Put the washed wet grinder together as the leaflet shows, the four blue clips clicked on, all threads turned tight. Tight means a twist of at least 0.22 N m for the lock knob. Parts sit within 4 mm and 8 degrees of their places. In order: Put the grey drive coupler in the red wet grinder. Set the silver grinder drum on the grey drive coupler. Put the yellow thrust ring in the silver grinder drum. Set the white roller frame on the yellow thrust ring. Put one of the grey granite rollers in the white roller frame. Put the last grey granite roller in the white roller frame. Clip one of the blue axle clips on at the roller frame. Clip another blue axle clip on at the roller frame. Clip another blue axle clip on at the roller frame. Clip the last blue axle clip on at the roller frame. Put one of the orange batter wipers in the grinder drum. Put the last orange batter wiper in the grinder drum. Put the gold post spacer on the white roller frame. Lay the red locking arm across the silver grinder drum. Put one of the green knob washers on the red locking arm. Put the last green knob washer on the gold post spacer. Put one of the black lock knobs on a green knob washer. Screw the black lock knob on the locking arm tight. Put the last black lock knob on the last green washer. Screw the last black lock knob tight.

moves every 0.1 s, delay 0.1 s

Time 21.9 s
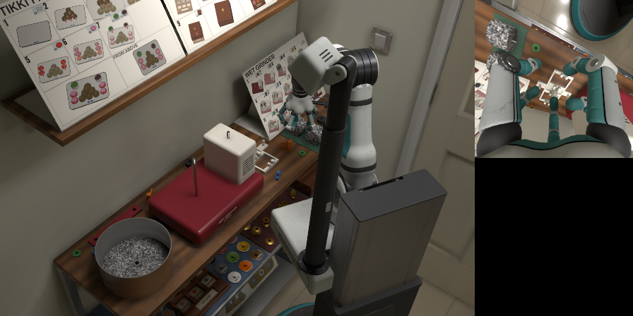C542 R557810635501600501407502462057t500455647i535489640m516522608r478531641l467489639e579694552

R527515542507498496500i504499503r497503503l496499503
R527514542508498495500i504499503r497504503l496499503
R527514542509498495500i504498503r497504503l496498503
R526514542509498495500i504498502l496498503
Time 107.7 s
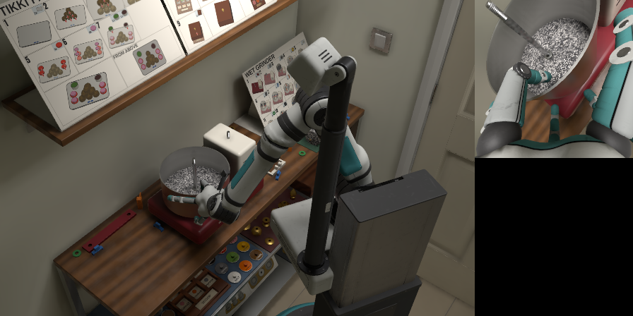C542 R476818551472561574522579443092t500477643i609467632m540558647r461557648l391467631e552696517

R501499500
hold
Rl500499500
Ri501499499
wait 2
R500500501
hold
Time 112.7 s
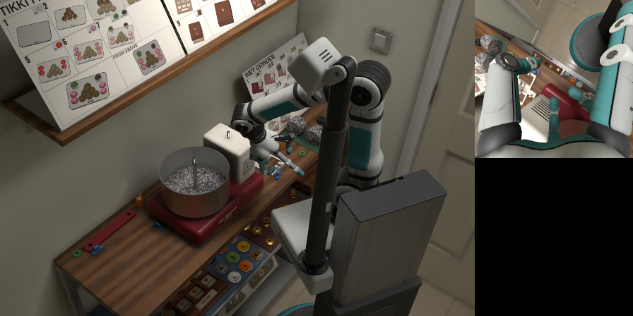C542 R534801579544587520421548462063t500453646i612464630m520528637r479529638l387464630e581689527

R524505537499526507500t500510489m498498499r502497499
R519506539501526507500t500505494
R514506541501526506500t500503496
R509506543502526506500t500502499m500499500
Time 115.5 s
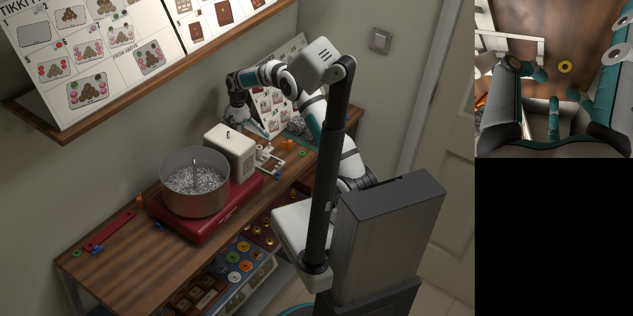C542 R501843662500600500490500600042t500471632i613463629m517524633r483523633l387463629e548729587

R491509502
R496504501
hold
R501499500
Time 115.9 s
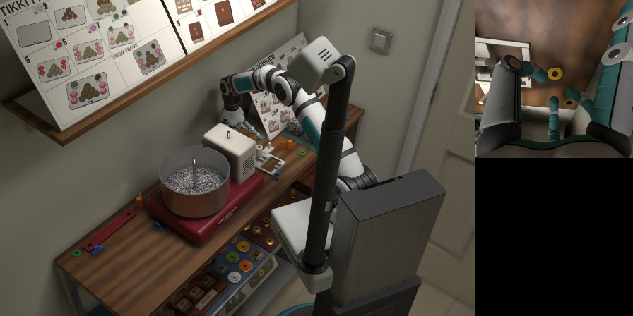C542 R496848664500600500491500600042t500471632i613463629m517524633r483523633l387463629e545734589

hold
hold
R501499499
hold
R501499498
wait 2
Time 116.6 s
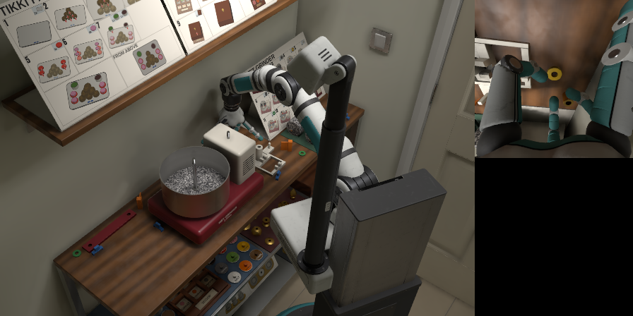C542 R496848664499600500490499600042t500471632i613463629m517524633r483523633l387463629e545734589

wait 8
R500498498500498500500
R499498497500496500500
R499498497500496500500
R500498498500497500500
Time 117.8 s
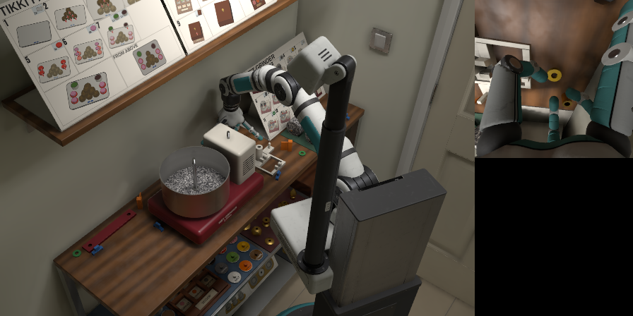C542 R495847663500600500487500599042t500471632i613463629m517524633r483523633l387463629e545734589

hold
hold
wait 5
R501507499
R501515499
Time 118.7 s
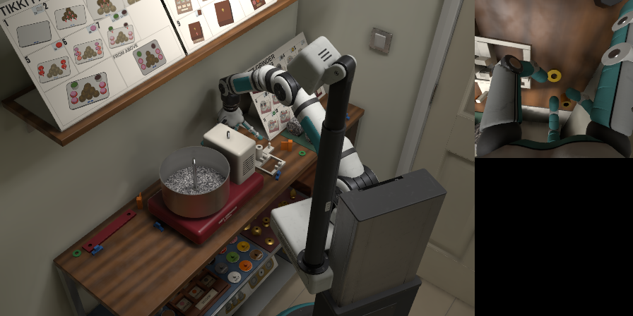C542 R495847663500600500485500599042t500471632i613463629m517524633r483523633l387463629e544734588

R501518500
R501516500
R502513499
R502509499
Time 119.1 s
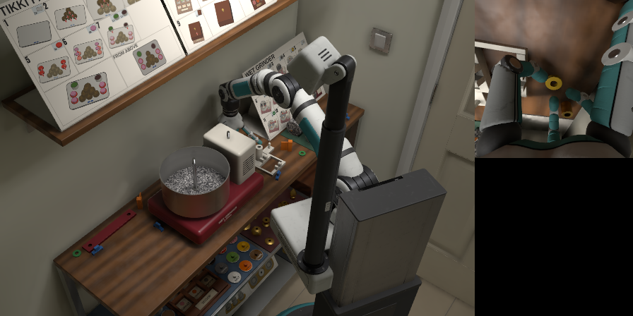C542 R495855663500600500485500599042t500471632i613463629m517524633r483523633l387463629e543738590

R501504499
hold
hold
hold
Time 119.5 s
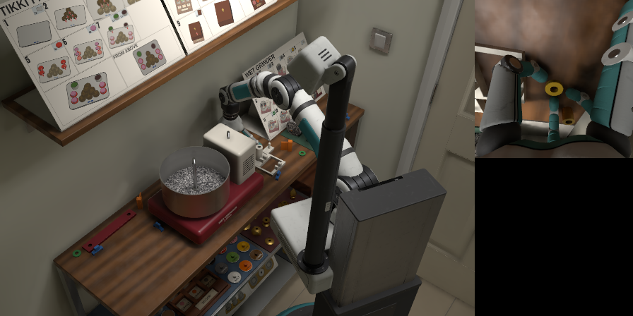C542 R495857663500600500485500599042t500471632i613463629m517524633r483523633l387463629e543739591

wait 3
Rt500504500m498497500r502497500
Rt500507500m496494500r504494500
Rt500507500m494492500r506492500
Rm497496500r503496500
Rt500504500m497496500r503496500
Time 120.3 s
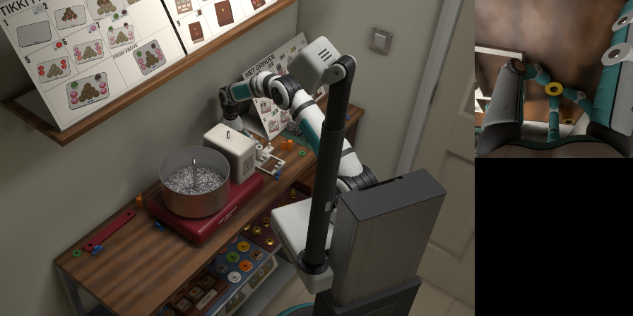C542 R495857663500600500485500599028t500478632i613463629m513518633r487518633l387463629e543739591

Rt500501498i499500501m498498498r502498498l501500501
Rt500507494i497501503m495493494r505493494l503501503
R502500500t500512490i494502505m492489490r508489490l506502506
R502501500i493503507m493490492r507490492l508503507
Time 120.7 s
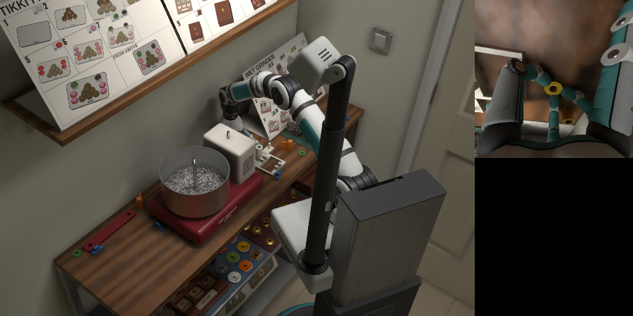C542 R495857663500600500485500599024t500479631i612463630m512516632r488516632l388463630e543739591

Rt500512492i494502505m493490493l507502506
R501501499i494502505r508490493l506502505
Ri494502505l506502505
R501501499l508503506
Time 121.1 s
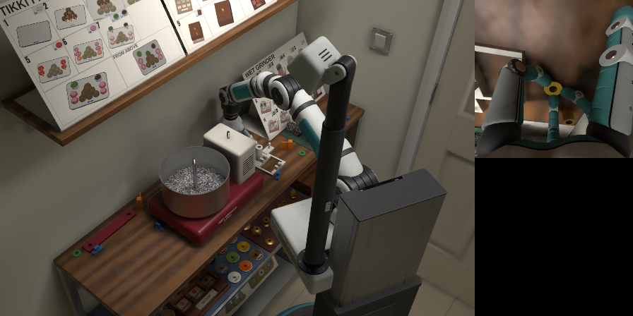C542 R495858663500600500485500599023t500480631i607465634m511516632r488515632l392465634e543740591

R501501499t500511493i494502505m494491493r507491493
Rt500510493i493502505m494492493r507492493
hold
Rt500509494m494492494
Rr506493494
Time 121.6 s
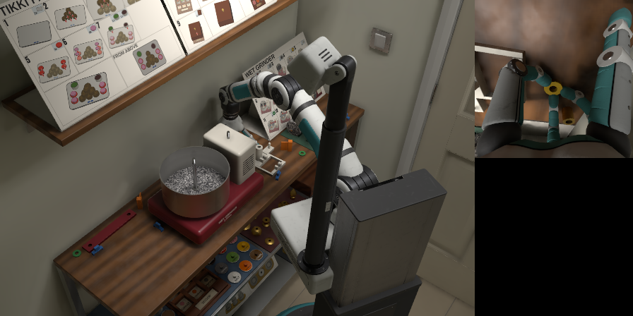C542 R495857663500600500485500599023t500480631i606466636m511515632r488515632l394466635e543740591

Rm495493494
R501494499
R501486499
R502476500i494502504l506502504
R505465500i495502503m495493495l506502504
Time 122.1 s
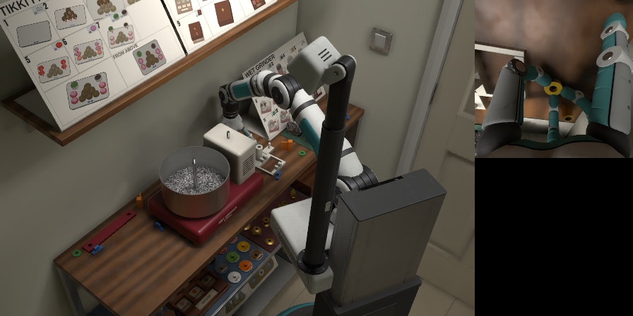C542 R495855663500600500485500599023t500480632i601467639m512515632r488515632l399467639e543738590

R509457500
R513452501t500509494i496502502l505501503
R513450497i496501502
R509449491i496501502
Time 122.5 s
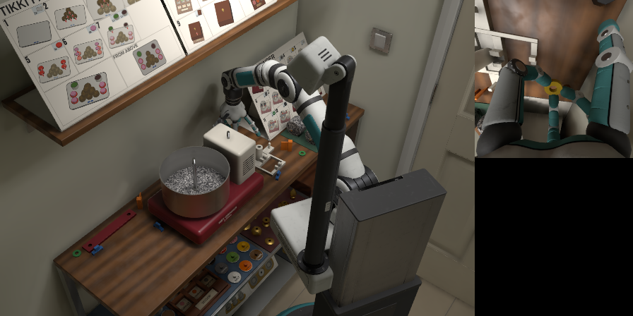C542 R498837663499600501485499599023t500480632i596469642m512515632r489515632l404469642e548728586

R504451484i496501502
R500454476
R497458469499501499500t500508494i497501501
R494461464
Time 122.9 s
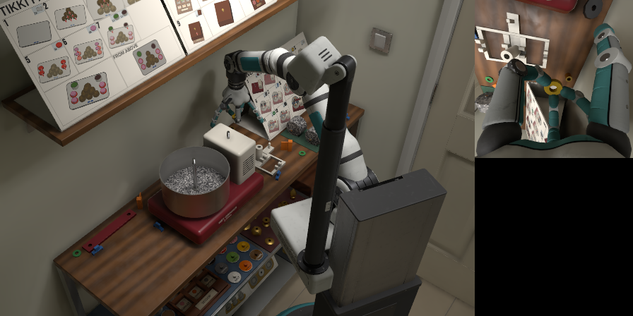C542 R500819658499600501485499599023t500480632i592470644m512515632r489515632l406469643e552715577

R491465461
R489469459
R487473457
R485476456500501500500
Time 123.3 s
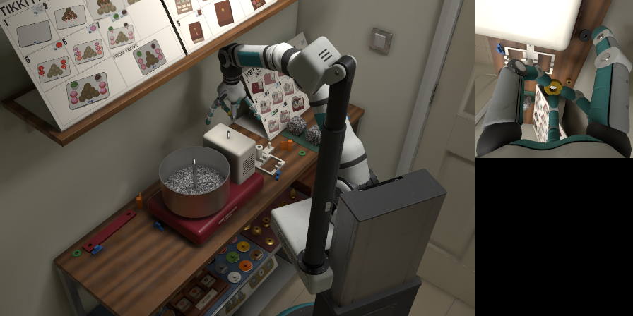C542 R496801640500600501486499599023t500480632i589471645m512515632r489515632l406469643e556705564

R483480455
R482483454499501500500
R482486454
R482489453499501500500
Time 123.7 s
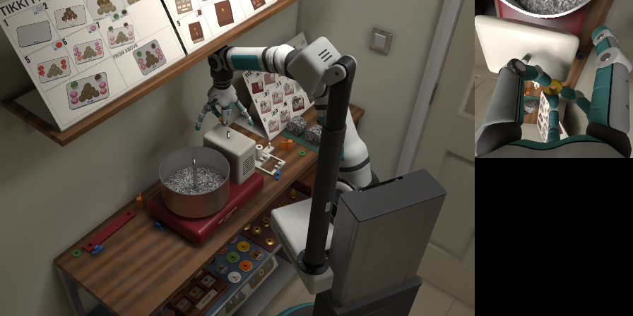C542 R488792620500600501487499599023t500480632i589471645m512515632r489515632l406469643e558699552

R481491452
R480494452499501501500
R479497453
R479499455500501500500
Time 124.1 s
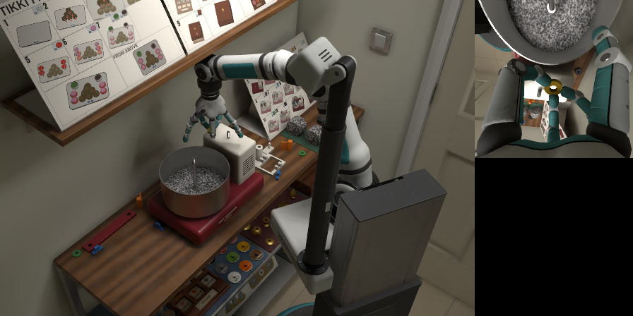C542 R479789599500600500488500599023t500480632i589471645m512515632r489515632l406469643e559696543

R482502460
R485504466
R488505474499500501500
R491504480
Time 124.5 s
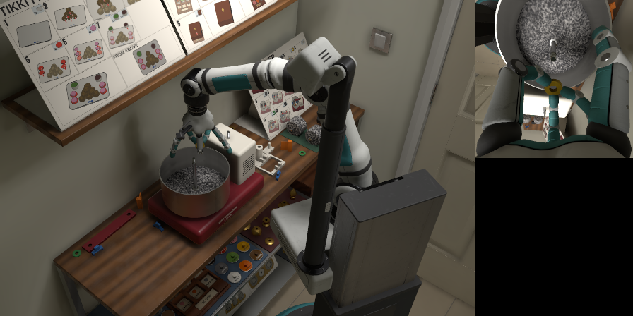C542 R471789583501600501489499599023t500480632i589471645m512515632r489515632l406469643e557695538

R494503486
R497502491
R499501495
hold
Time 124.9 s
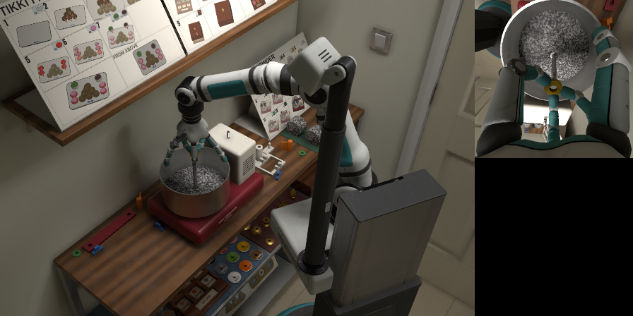C542 R467792575500600500490500599023t500480632i589471645m512515632r489515632l406469643e556696537

R501499499
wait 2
Rt500509494i495502501
Ri489504504l508503504
Ri489504504
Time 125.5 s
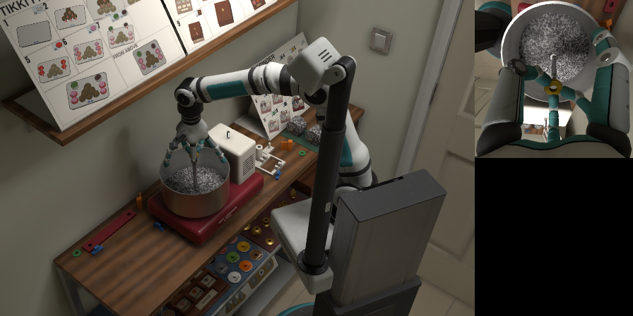C542 R467792574500600500489500599023t500480632i586472646m512515632r489515632l407469644e556696537

Ri489503503l507503503
Rl505502502
Ri494502500l504501501
Ri495502500l504501501
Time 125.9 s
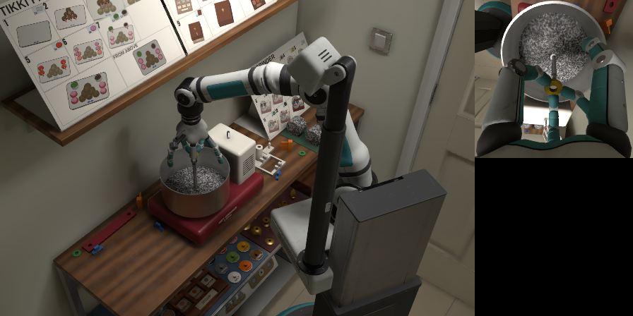C542 R467792574500600500489500599023t500480632i573476649m512515632r489515632l416473648e556696537

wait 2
R501499500
R501500500
R501502500
R501503500
R501504499
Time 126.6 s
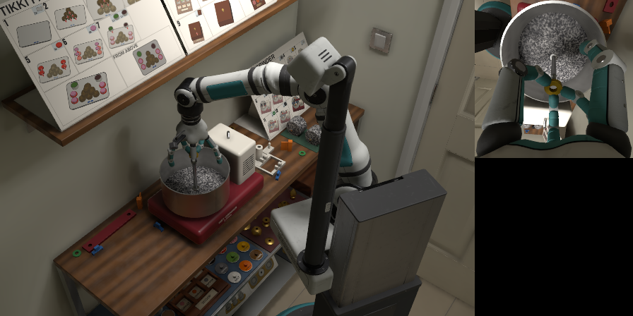C542 R466792575500600500489500599023t500480632i570477649m512515632r489515632l419474648e556696537

R501505499
R502505499
R502505500
R502505500
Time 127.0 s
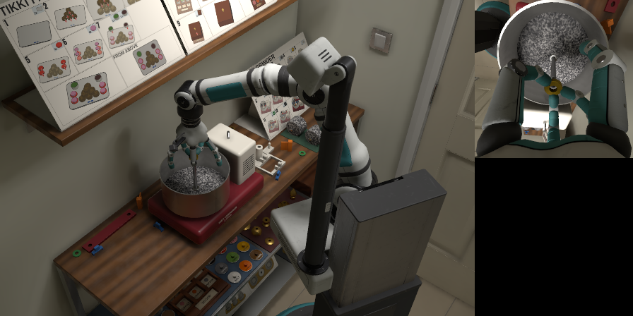C542 R466795574500600500489500599023t500480632i570477649m512515632r489515632l419474648e555696537

R501505500
R501504499
R501504499
R502504499
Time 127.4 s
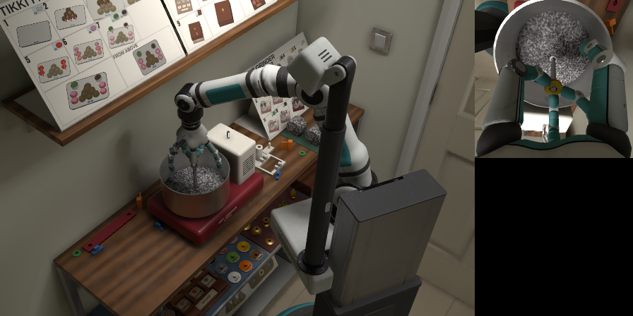C542 R466797575500600500490500599023t500480632i570477649m512515632r489515632l419474648e554696538

R502505500
R501505500
R501504500
R501504499
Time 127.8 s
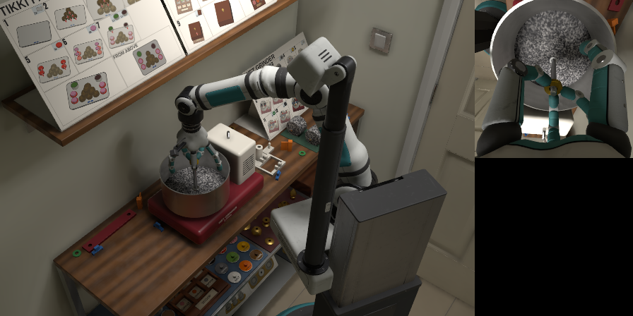C542 R466800575500600500489500599023t500480632i570477649m512515632r489515632l419474648e553697538

R502505499
R502503499
hold
R501499500
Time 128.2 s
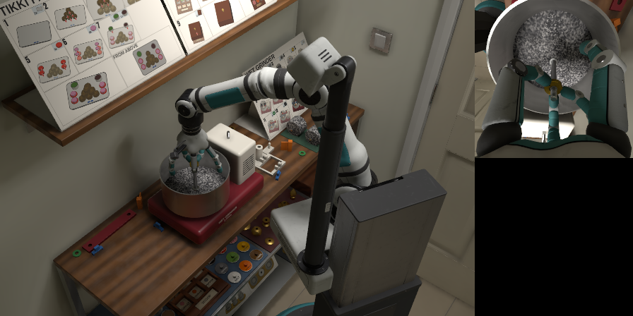C542 R466802575500600500489500599023t500480632i570477649m512515632r489515632l419474648e552697538

hold
hold
R502508499
R502518499
R501522499
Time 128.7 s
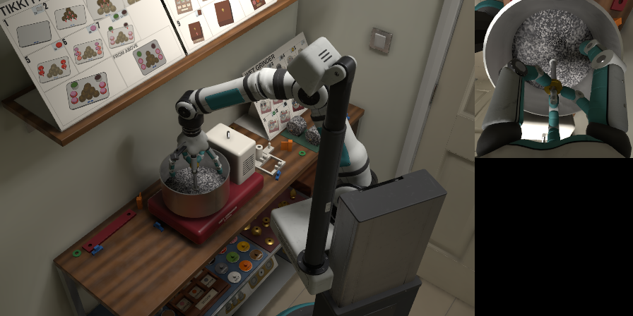C542 R467805575500600500490500599023t500480632i570477649m512515632r489515632l419474648e552697539

R501520500
R502517500
R502513500
R501506499
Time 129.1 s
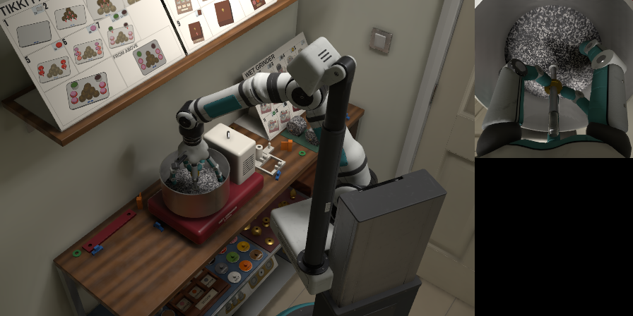C542 R466814575500600500489500599023t500480632i570477649m512515632r489515632l419474648e548699540

R501501499
hold
hold
Rt500491501i495502500m504505498r496505498l504501500
Rt500484506r496505499
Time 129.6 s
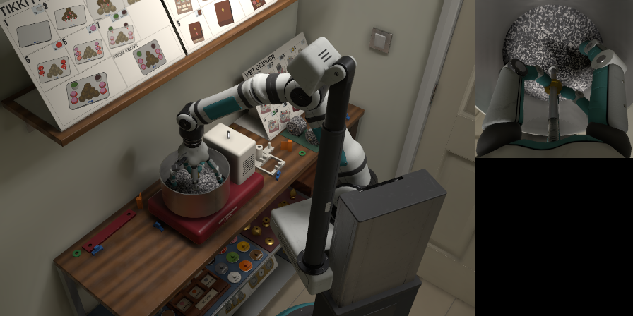C542 R466815575500600500489500599023t500480632i570477649m512515632r489515632l419474648e548700540

Rt500483506i495501499m506510505r494510505l505502500
Rt500492504i495501499m507511506r493510506l506502501
Rt500501502i495501499m504506505r495507505l506502501
Rt500502504i495502499m501502504r498503504l506502500
